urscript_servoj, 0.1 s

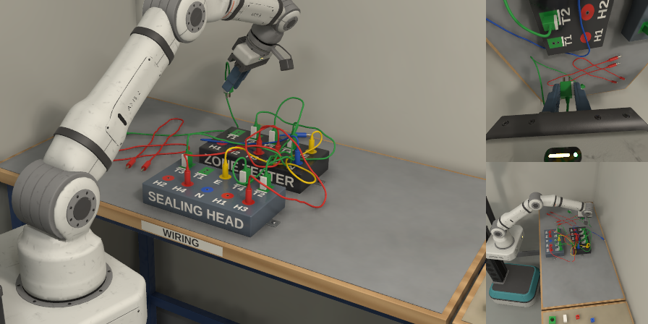R joints -10 46 61 32 80 -99, 692 226 176, -17 50 -85, -97 -21 8, 24. Torso joints 481. Base. Camera -534 -1001 805, 65 63 -43, 70 -71 2
servoj([-0.1691, 0.8115, 1.0607, 0.5556, 1.4025, -1.7236])
rq_move(200)
set_torso([0.481])
set_base([0.000, 0.000, 0.0000])

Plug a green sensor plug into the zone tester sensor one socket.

servoj([-0.1312, 0.8347, 1.0890, 0.5993, 1.3476, -1.8503])
rq_move(254)
